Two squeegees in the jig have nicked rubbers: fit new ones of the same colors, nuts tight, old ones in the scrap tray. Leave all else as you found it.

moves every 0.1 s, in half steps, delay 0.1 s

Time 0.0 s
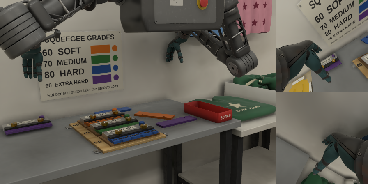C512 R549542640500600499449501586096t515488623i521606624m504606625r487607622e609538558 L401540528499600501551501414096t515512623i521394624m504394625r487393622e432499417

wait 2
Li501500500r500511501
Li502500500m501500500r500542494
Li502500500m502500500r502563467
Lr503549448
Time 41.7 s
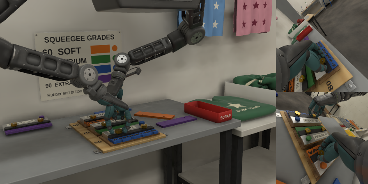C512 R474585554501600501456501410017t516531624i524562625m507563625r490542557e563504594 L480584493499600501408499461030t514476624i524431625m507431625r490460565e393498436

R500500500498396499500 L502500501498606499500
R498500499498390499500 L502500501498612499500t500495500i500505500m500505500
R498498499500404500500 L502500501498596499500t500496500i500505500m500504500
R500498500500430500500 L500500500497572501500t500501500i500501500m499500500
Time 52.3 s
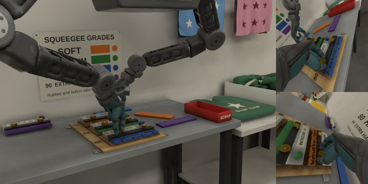C512 R474585554501600499400501493030t515524624i524569625m507570625r490540566e582512576 L479585493500600500487500401017t514470624i524437625m506439625r490458556e423497406

R502500501503614499500m500495500 L501498503501386503500
R502500501503596499500t500503500i500496500m500495500 L501498503501404503500e639502495
R502502501503564499500t500503500m499500500 L501498503501436503500t502493499i499503499m500502499r500499500e576508509
R502502501501512498500t500503500i500501500 L501498503502488501500t500499500i500501500m500501500r500499500
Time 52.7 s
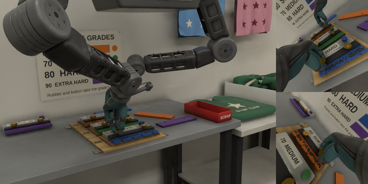C512 R474585553500600499421501562021t515529624i524564625m507565626r490540566e584522545 L479585492500600500557500418017t514470624i524437625m506439625r490458556e453497399

R500502500501464498500t500501500i499500500m500498499e512490554 L501500503500534500500t500502500i500499500m500498500r500501500
R499502502501424498500t501505499i499496499m500495499r500500498 L501500503500574500500t500503500i500497500m500496500r500501500
R499500502500404500500t501507498i499494499m500494498r500500497 L501500503500596500500t500504500i500495500m500495500
R498500499498394499500t500508498r500500497 L499500502500606500500i500496500e349498530
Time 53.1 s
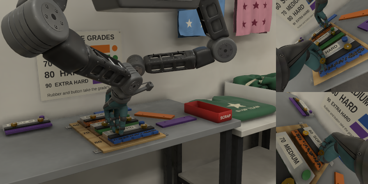C512 R474585554501600500413501550019t516530624i524564625m506563625r490540565e585521550 L480585493499600500546501411021t514472624i524436625m506437625r490458556e446498400

R498500499497394501500t500509497r500500497 L497500501500606500500t501495500i500505500m500504500r500502510
R500498500497398501500r500500497 L496500500500602500500t501495500i500505500m500505500
R500498500497402501500r500500497 L498500499499596497500t501498500i500505500
R500498500498408499500t499509497r500501497 L499500502499590497500t501497499i500500499m500500499
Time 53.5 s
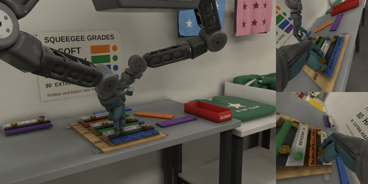C512 R474585554501600501402501481017t516531624i523563625m506562625r490540561e581510579 L480584493498600501476500403020t515472624i524436626m506437625r490460564e418497408

R500498500498414499500r500501497 L497500501498586499500t500493498i499502499m500502499r500499499
R500500500498416499500 L498500499498584499500t500488497i499504498m500503498r500500497e429502579
R500498500498416499500 L500500500498584499500t500490498r500500497
R498498499498416499500t499508498i499495498r500501499 L503500499499584497500i499506499m499505498r500500497
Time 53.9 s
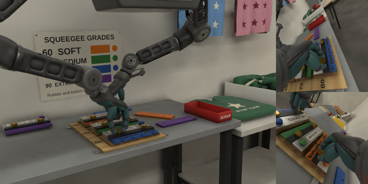C512 R474585554501600501430501428017t516531623i524564625m506562625r490541557e567501596 L479584493498600501425499434018t515470624i523436625m507437625r490460564e399497424

R498498499498410499500 L501500503498590499500r500500497
R498498499498400499500 L502500501498600499500t500491498e466514619
R499500497498394499500 L502500501498606499500i500507498m500504499r500499497
R498500499500392500500 L500500500498608499500
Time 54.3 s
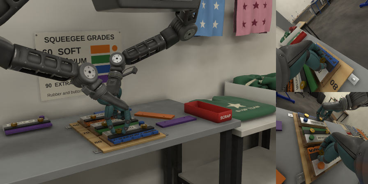C512 R474585554500600500476500403017t515531624i523563625m506562625r490542557e552499599 L480584493499600501402499481017t515469624i523436625m506438624r490460561e390499445

R499500497501406498500 L500500500497594501500
R498498499501428498500 L500500500497574501500r500499498
R498500499501456498500t501508498i500496499m500496499r500501499 L500500500498546499500
R500500500t500507498i500497499m500497499
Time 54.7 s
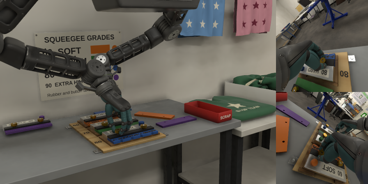C512 R474585554501600500547500412017t515531624i523563625m506562625r490542556e535498597 L480584493500600501414499551017t515469624i524437625m506438625r490458558e390503465

Rt500505499 Lt500491497r500499499
hold
hold
R500500500500520500500t500504499i499499500m500498500 L500500500500480500500
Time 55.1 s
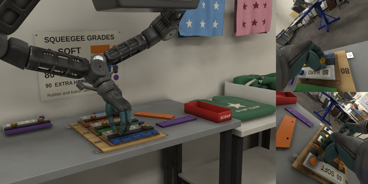C512 R474585554501600500554500416018t515530624i524563625m506562625r490543556e533498596 L480584493500600501419500558017t515469624i524437625m506438625r490457556e391503468

R500500500500544500500t500501500i500499500m500499500 L500500500502456501500
R501500498500574500500t500499500i500501500m500502500e567504512 L499500497499426502500
R501500498500594500500t500496500i500503500m500504500 L501498498500406500500
R500500500500604500500i500504500 L501500498500396500500
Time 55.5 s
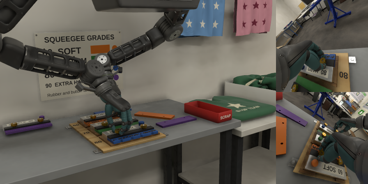C512 R474585554501600500530500405019t515529624i524564625m506563625r490543556e540499598 L480584493499600501406499534017t514470624i524437625m506438625r490457556e390502460

R501502498500606500500t500504500i500496500m501496500r500497511 L501498498502394501500
R502500501501598503500i499498500m500497499r500497510 L501498498501402498500
R503500499501588503500t500503500i500497500m500496500e577498493 L501498498503410499500
R501500498499582502500i499500500m500499500e571508480 L500500500502418501500
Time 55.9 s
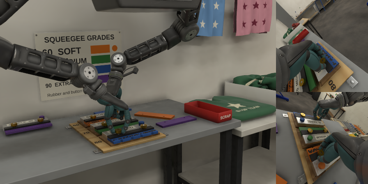C512 R474585554502600500460501408020t515529624i524564625m506563625r490540564e559500598 L480584493499600500406499465017t513470624i524438625m506438625r490457556e393498437

R501500498500580500500t501506498i500497499m500497499r500500499e573524460 L500500500502420501500e564496410
R501500498500580500500t501511497i499495499m500495498r500500497 L502498501502420501500t503490498
R499500497502584501500t502511497 L502498501502416501500
R499500497502586501500m500494498r500500497 L503500499500412500500e613498414
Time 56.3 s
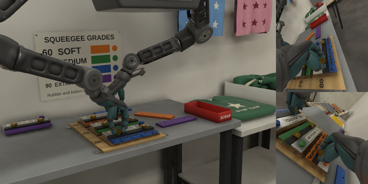C512 R474585554501600500418501443018t514530624i524563625m506563625r490540564e573503591 L479584493500600500439500421017t514470624i524438625m506439625r490457556e405497418

R499500497500592500500t502511497r500500497 L503500499500408500500
R498500499500598500500 L502500501501400503500
R501500498503606499500t503511497r500501497 L503500499501394503500e668494445
R501500498503608499500 L503500499501392503500e652500472
